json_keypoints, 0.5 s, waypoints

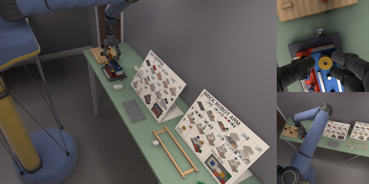R 676 -177 101, 0 -1 -100, 83 -55 1, 27, tips 0 -25 176, 15 24 178, -15 24 178. Base. Camera -207 -1364 1004, 54 54 -65, 73 -69 4
{"arm": {"points": [675.9, -176.2, 220.8, 656.8, -164.0, 100.7, 695.8, -189.8, 100.9], "thumb": [0.0, -25.0, 176.2], "index": [15.2, 24.4, 178.2], "middle": [-15.2, 24.1, 178.3]}, "base": [0.0, 0.0, 0.000]}

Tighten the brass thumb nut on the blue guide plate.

{"arm": {"points": [675.9, -176.2, 220.8, 661.5, -167.1, 100.7, 691.1, -186.9, 100.9], "thumb": [0.0, -18.0, 176.7], "index": [15.2, 19.4, 178.2], "middle": [-15.2, 19.7, 178.0]}}
